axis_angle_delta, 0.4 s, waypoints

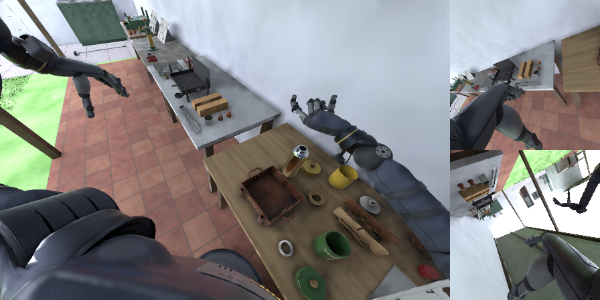R 629 -54 454, 88 33 35, -31 94 -11, 96, tips 15 -12 123, 23 106 124, 6 106 125, -10 40 66, -21 39 60. L 343 505 466, 0 0 -100, -100 0 0, 96, tips 15 12 123, 21 -106 124, 4 -106 125, -13 -107 122, -28 -104 102. Base. Head 24 50. Camera 121 31 716, 59 26 -77, 40 -92 0

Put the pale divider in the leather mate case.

right position: 2.4 -15.3 -12.0; rotation: 0.63 0.70 -0.34 67.9; thumb: 0.0 0.0 0.0; index: 0.0 0.0 0.0; middle: 0.0 0.0 0.0; ring: 0.0 0.0 0.0; little: 0.0 0.0 0.0
left position: 0.1 0.0 -0.1; rotation: 0.92 -0.39 0.08 0.1
base: 0.0 0.0 0.0
